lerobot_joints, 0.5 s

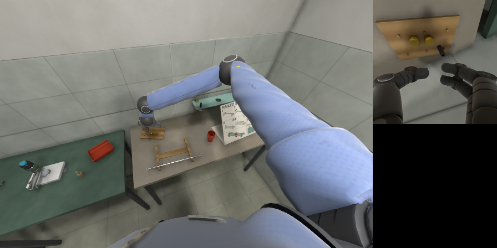R joints 89 8 -111 100 -60 -44 104, 805 171 101, 62 14 -77, 18 94 30, 24, tips 0 -24 158, 15 22 160, -15 23 160. Torso joints 796. Base. Camera 137 -13 791, 67 -9 -74, -14 -99 0
{"j1.pos": 88.6, "j2.pos": 8.0, "j3.pos": -111.0, "j4.pos": 100.1, "j5.pos": -59.8, "j6.pos": -43.5, "j7.pos": 103.6, "grip.pos": 16, "thumb_x.pos": 0.0, "thumb_y.pos": -23.7, "thumb_z.pos": 158.4, "index_x.pos": 15.2, "index_y.pos": 22.5, "index_z.pos": 159.7, "middle_x.pos": -15.2, "middle_y.pos": 22.6, "middle_z.pos": 160.0, "t1.pos": 795.9, "forward.pos": 0.0, "left.pos": 0.0, "turn_left.pos": 0.0}

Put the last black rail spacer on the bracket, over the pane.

{"j1.pos": 87.4, "j2.pos": 4.0, "j3.pos": -111.1, "j4.pos": 96.0, "j5.pos": -61.4, "j6.pos": -42.3, "j7.pos": 104.1, "grip.pos": 16, "thumb_x.pos": 0.0, "thumb_y.pos": -23.6, "thumb_z.pos": 158.4, "index_x.pos": 15.2, "index_y.pos": 22.8, "index_z.pos": 160.0, "middle_x.pos": -15.2, "middle_y.pos": 22.5, "middle_z.pos": 160.1, "t1.pos": 793.8, "forward.pos": 0.0, "left.pos": 0.1, "turn_left.pos": 0.0}
